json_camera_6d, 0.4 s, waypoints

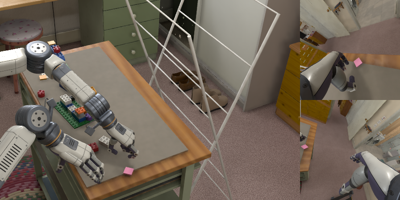R -198 201 1236, -4 79 61, 100 8 -5, 96, tips 15 -12 123, 21 106 124, 4 106 125, -13 107 122, -28 104 102. L -101 209 1630, -4 79 61, -94 -23 24, 25, tips 16 -19 107, 16 -75 107, 6 -43 74, -10 -41 66, -21 -39 60. Base. Camera 1214, 4 -79 -61
{"right": {"position": [-0.198, 0.201, 1.236], "rotation": [0.088, -0.604, 0.792, 0.995, 0.083, -0.047], "gripper": 0.096, "thumb": [0.015, -0.012, 0.123], "index": [0.021, 0.106, 0.124], "middle": [0.004, 0.106, 0.125], "ring": [-0.013, 0.107, 0.122], "little": [-0.028, 0.104, 0.102]}, "left": {"position": [-0.101, 0.209, 1.630], "rotation": [-0.332, 0.568, -0.754, -0.943, -0.231, 0.241], "gripper": 0.025, "thumb": [0.016, -0.019, 0.107], "index": [0.016, -0.075, 0.107], "middle": [0.006, -0.043, 0.074], "ring": [-0.010, -0.041, 0.066], "little": [-0.021, -0.039, 0.060]}, "base": [0.000, 0.000, 0.000]}

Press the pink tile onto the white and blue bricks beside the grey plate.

{"right": {"position": [-0.199, 0.201, 1.236], "rotation": [0.088, -0.604, 0.792, 0.995, 0.083, -0.047], "gripper": 0.096, "thumb": [0.015, -0.012, 0.123], "index": [0.021, 0.106, 0.124], "middle": [0.004, 0.106, 0.125], "ring": [-0.013, 0.107, 0.122], "little": [-0.028, 0.104, 0.102]}, "left": {"position": [-0.078, 0.242, 1.616], "rotation": [-0.261, 0.583, -0.769, -0.965, -0.186, 0.186], "gripper": 0.025, "thumb": [0.016, -0.019, 0.107], "index": [0.016, -0.075, 0.107], "middle": [0.006, -0.043, 0.074], "ring": [-0.010, -0.041, 0.066], "little": [-0.021, -0.039, 0.060]}, "base": [0.000, 0.000, 0.000]}
